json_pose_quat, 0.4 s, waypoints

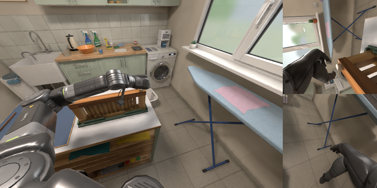R 212 -398 665, -3 -4 -100, 95 -30 -2, 96, tips 15 -12 123, 21 106 124, 4 106 125, -13 107 122, -28 104 102. L 527 184 1080, 78 20 -59, -25 97 1, 20, tips 15 -22 124, 15 -72 125, 6 -43 74, -10 -40 65, -22 -40 58. Base. Head 20 40. Camera 79 29 1423, 71 26 -66, 34 -94 -1
{"right": {"position": [0.212, -0.398, 0.665], "rotation": [0.004, 0.805, 0.593, -0.024], "gripper": 0.096, "thumb": [0.015, -0.012, 0.123], "index": [0.021, 0.106, 0.124], "middle": [0.004, 0.106, 0.125], "ring": [-0.013, 0.107, 0.122], "little": [-0.028, 0.104, 0.102]}, "left": {"position": [0.527, 0.184, 1.080], "rotation": [0.449, -0.108, 0.885, 0.059], "gripper": 0.020, "thumb": [0.015, -0.022, 0.124], "index": [0.015, -0.072, 0.125], "middle": [0.006, -0.043, 0.074], "ring": [-0.010, -0.040, 0.065], "little": [-0.022, -0.040, 0.058]}, "base": [0.000, 0.000, 0.000], "head": [0.349, 0.698]}

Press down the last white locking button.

{"right": {"position": [0.212, -0.397, 0.665], "rotation": [0.005, 0.805, 0.593, -0.024]}, "left": {"position": [0.529, 0.179, 1.082], "rotation": [0.307, -0.115, 0.944, 0.041], "index": [0.015, -0.071, 0.125], "middle": [0.006, -0.043, 0.073], "ring": [-0.010, -0.041, 0.066], "little": [-0.021, -0.039, 0.060]}}
